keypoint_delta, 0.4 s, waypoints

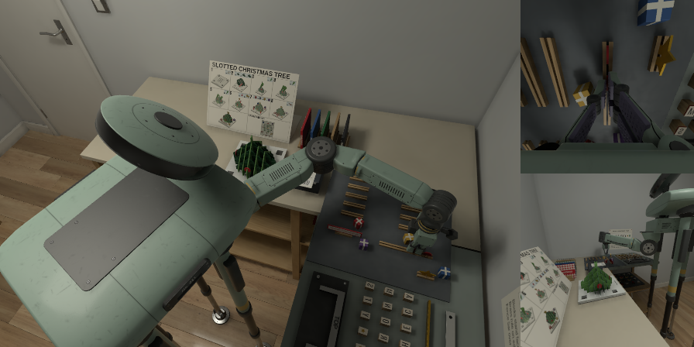R 420 1056 512, 0 100 0, -34 0 -94, 3. Base. Camera 1097, -7 77 63, 100 9 0

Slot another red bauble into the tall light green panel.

R484450516499500495502500504 B500500500
